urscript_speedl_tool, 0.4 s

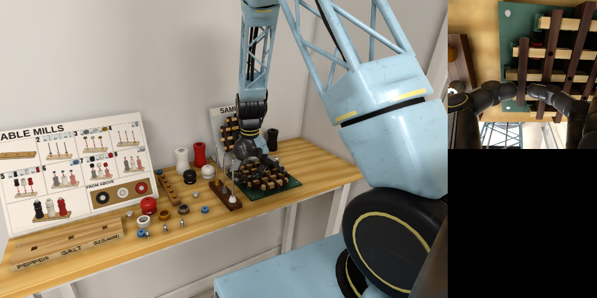R 87 512 789, 3 100 4, 90 -5 44, 13, tips 0 -19 158, 30 122 160, 0 17 161, -30 124 157. Base. Camera 547, 0 44 90, 100 1 0

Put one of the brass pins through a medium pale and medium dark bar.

speedl(in_tool([0.002, 0.003, -0.068, 0.00, 0.00, 0.00]), a=5)
rq_move(224)
set_thumb([0.000, -0.008, -0.001])
set_index([0.000, 0.000, 0.000])
set_middle([0.000, 0.009, -0.002])
set_ring([0.000, 0.000, 0.000])
set_base([0.000, 0.000, 0.000])
